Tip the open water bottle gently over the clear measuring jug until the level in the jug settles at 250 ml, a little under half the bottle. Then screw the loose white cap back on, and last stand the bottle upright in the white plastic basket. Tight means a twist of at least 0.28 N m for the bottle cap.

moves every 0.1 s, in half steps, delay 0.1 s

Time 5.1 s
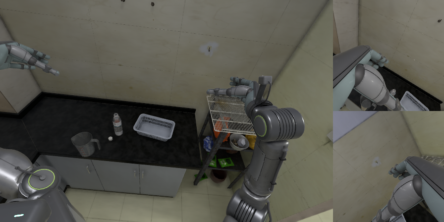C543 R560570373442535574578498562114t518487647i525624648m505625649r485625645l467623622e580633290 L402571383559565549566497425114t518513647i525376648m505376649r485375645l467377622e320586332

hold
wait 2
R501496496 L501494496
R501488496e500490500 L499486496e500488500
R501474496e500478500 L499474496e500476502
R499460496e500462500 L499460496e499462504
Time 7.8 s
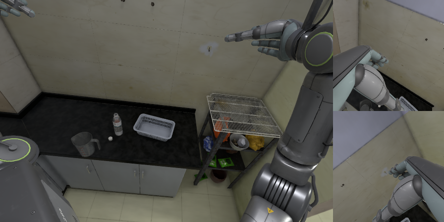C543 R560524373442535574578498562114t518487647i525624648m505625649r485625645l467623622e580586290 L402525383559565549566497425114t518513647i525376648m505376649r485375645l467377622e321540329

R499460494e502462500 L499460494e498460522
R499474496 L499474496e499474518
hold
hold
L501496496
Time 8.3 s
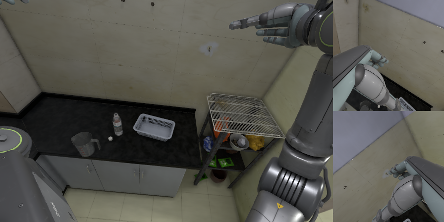C543 R560518373442535574578498562114t518487647i525624648m505625649r485625645l467623622e580581290 L402520383559565549566497425114t518513647i525376648m505376649r485375645l467377622e320535332

hold
R501496494
hold
hold
E499512
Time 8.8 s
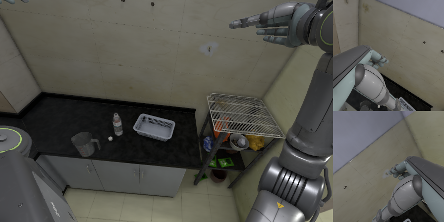C543 R560518373442535574578498562114t518487647i525624648m505625649r485625645l467623622e580581290 L402519383559565549566497425114t518513647i525376648m505376649r485375645l467377622e320535332

E497538
E495572
E493599
E493610
E493600
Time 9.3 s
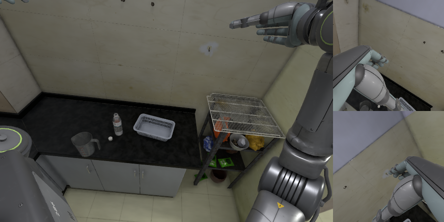C543 R560518373442535574578498562114t518487647i525624648m505625649r485625645l467623622e580581290 L402519383559565549566497425114t518513647i525376648m505376649r485375645l467377622e320535332

E495570
hold
hold
hold
hold
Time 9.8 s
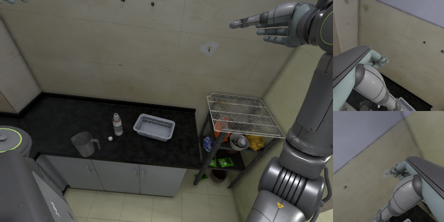C543 R560518373442535574578498562114t518487647i525624648m505625649r485625645l467623622e580581290 L402519383559565549566497425114t518513647i525376648m505376649r485375645l467377622e320535332

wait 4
L506500497500504502500
L518504498498510502500
L532508502496516503500
L546514504491524505500
L560518505489532507500
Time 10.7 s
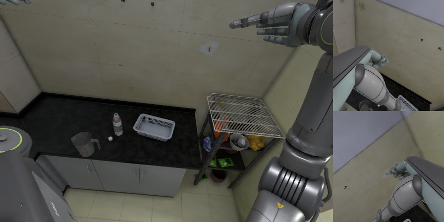C543 R560518373442535574578498562114t518487647i525624648m505625649r485625645l467623622e580581290 L406521383560567543561496421114t518513647i525376648m505376649r485375645l467377622e321534332

L572522507487540508500
L584524506487546506500
L592526505487550505500
L600526504486554502500
L606526503486558498500
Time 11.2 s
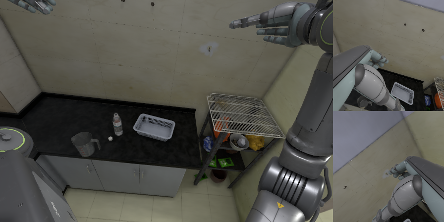C543 R560518373442535574578498562114t518487647i525624648m505625649r485625645l467623622e580581290 L422526384566573518536491407114t518513647i525376648m505375649r485375645l467377622e325531336

L608522503487560494500
L608520503487560488500
L606512507490560483500
L603508511493556477500
L597500518495552471500
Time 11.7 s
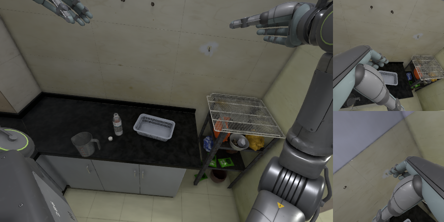C543 R560518373442535574578498562114t518487647i525624648m505625649r485625645l467623622e580581290 L442530384571569485496482402114t518513647i525376648m505375649r485375645l467377622e330528343

L590496525496544467500
L582490534498538464500
L573486545501530462500
L564484554503522460500
L553484561505514460500
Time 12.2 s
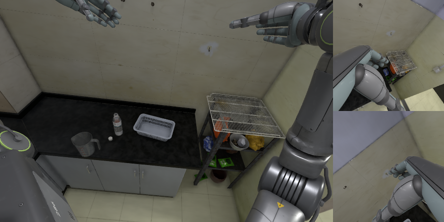C543 R560518373442535574578498562114t518487647i525624648m505625649r485625645l467623622e580581290 L458528390577553464468485407114t518513647i525376648m505375649r485375645l467377622e335528351

L542486566507508463500
L534486571506502465500
L526488572508498467500
L518492571508494471500
L512494564507492475500
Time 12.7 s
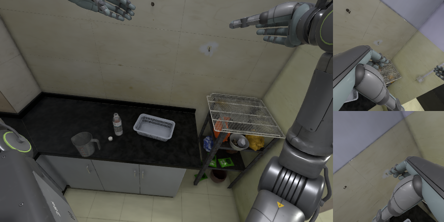C543 R560518373442535574578498562114t518487647i525624648m505625649r485625645l467623622e580581290 L465525404586536463462496408114t518513647i525376648m505375649r485375645l467377622e338531358

L507498557506490481500
L503498545504492484500
L500500532503492488500
L500498520
hold
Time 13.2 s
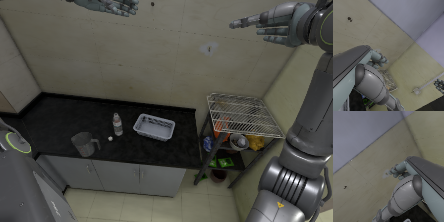C543 R560518373442535574578498562114t518487647i525624648m505625649r485625645l467623622e580581290 L467525413591527468466503406114t518513647i525376648m505375649r485375645l467377622e339532361

hold
hold
hold
hold
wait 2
R500508496500498500500t500502501i500498501m500498500r500498500l500499501 L498506504502500498500t500498501i500502501m500502500r500502500l500501501
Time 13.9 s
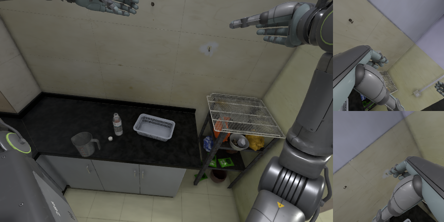C543 R560518373442535574578498562114t518487647i525624648m505625649r485625645l467623622e580581290 L467524414591527469467503406114t518513647i525376648m505375649r485375645l467377622e339532360

R498518496500496500500t500505501i500495501m500494500r500495500l500496502 L496516514502498496500t500495501i500505501m500506500r500506500l500504502
R498536500498492500500t500508501i500492501m500491500r500491500l500494503 L494530534505498493500t500492501i500508501m500509500r500509500l500506503
R498554502498490498500t500507500i500495500m500490500r500490500l500493504 L490546551507496489500t500493500i500505500m500510500r500510500l500507504
R498576504498484498500t500505500i500496500m500495500r500495500 L485564573512494483500t500495500i500504500m500505500r500505500
R497596506496482498500t500504500i500497500m500496500r500496500l501500500 L481580588515490480500t500496500i500503500m500504500r500503500l500501500
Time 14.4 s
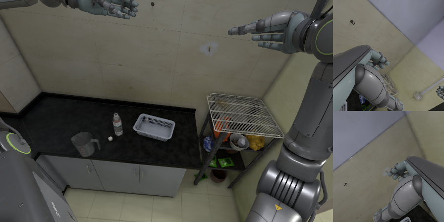C543 R559525373439536571575498566101t518497648i525616649m505614649r485614645l467615627e581587289 L466530422593523471469508405101t518503648i525384649m505386649r485386645l467385626e338540367

R495612505496478498500t500504501i500498500m500499500l500499500 L478594598517488476500t500496501i500502500m500501500l500501500
R494622503496476500500t500513501i500494501m500496500 L474602602518484472500t500487501i500506501m500504500
R494628501496476500500t500501500i500499500m500499500 L470608599520480470500t500499500i500501500m500501500r500501500
R494630499498476500500t500503500i500499500m500498500 L466612595520478470500t500497500i500501500m500502500l499497499
R492632499498476500500t500494499i500501499m500501500 L465616588522474470500t500506499i500499499m500499500
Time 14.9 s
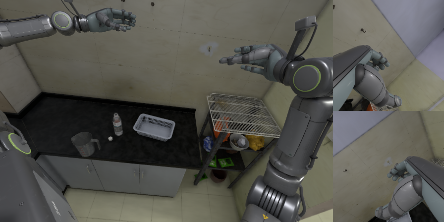C543 R558548374430539560565499576091t518503649i525612650m505611649r485613645l468610628e581607287 L462548442598509482481524405091t518497649i525388650m505389649r485387645l468390628e336568380

R492632497498476502500 L464620582522470470500
R492634497498476502500 L465624574524466471500
R492634497498478502500 L464624566524464471500
R491634495498478502500 L467622554524462471500t500501500
R489632493500480504500 L471618543523462473500
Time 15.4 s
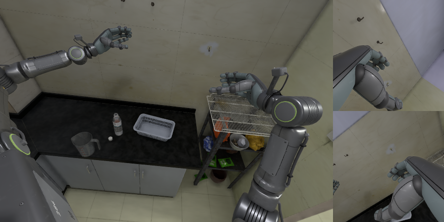C543 R556571374422539549554500584094t518500648i525612649m505612649r485613645l468610629e579624283 L456568457600493501504539408095t518500648i525388649m505388649r485387645l467386627e337598384

R489632493500480504500 L472616531523460475500
R487634490500480504500 L475614521523458477500
R489634491500482504500 L477612507523456479500
R487632488500482504500 L478612497523456479500
R485632488501484506500 L478612485521456480500
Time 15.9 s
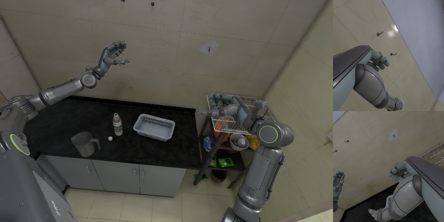C543 R553597373415537539542502591095t518500648i525612649m505612649r485613645l468610629e572642278 L450590464594475525535550420095t518501648i525388649m505388649r485387645l467386627e345632381

R486632486501484506500 L475614475518454482500
R484634486501484506500 L472616462516452484500
R484632486501486506500 L468618452514452486500
R484632484502486504500 L463622439510452487500
R482632484501486506500 L458624430505452489500
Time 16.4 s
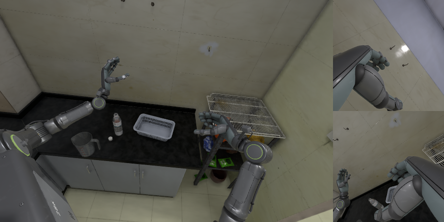C543 R550624371410533529532503595095t518500648i525612649m505612649r485613645l468610629e561661270 L444614460576460551564552444095t518501648i525388649m505388649r485387645l467386627e359665365

R482632482502488504500 L453624424499454490500
R480632481501488506500 L451624420495456491500
R480632479501490506500 L449622419489458493500
R479632477503490506500 L449622421483462492500
R477632477503490504500 L451624425479464491500
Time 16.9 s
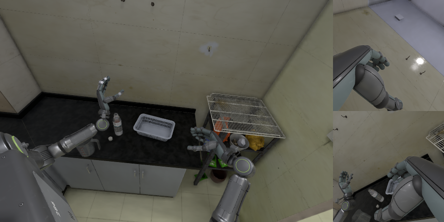C543 R546649367407529522524503597095t518500648i525612649m505612649r485613645l468610629e552672264 L433637446556459572581546464095t518501648i525388649m505388649r485387645l467386627e366683343

R477630475503490504500 L452626430475466489500
R475630475503492504500 L457630438471466488500
R475630475502492504500 L464636445467468486500
R473630473502494504500 L473640456464470483500
R473628473502494504500 L482642466464472480500
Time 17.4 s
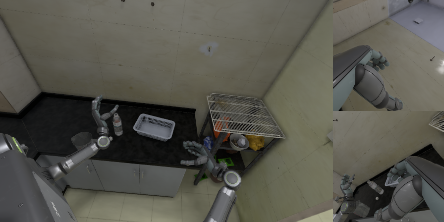C543 R541674363405525517518501598095t518500648i525612649m505612649r485613645l468610629e544679258 L424663436535471589591533475095t518501648i525388649m505388649r485387645l467386627e374693322

R471630470502496504500 L491644477464474478500
R469628470503496504500 L500648486464476478500
R470628468 L506648497464478480500
R468626466502498502500 L512646503464480480500
R470620466502498502500 L513644510464482481500
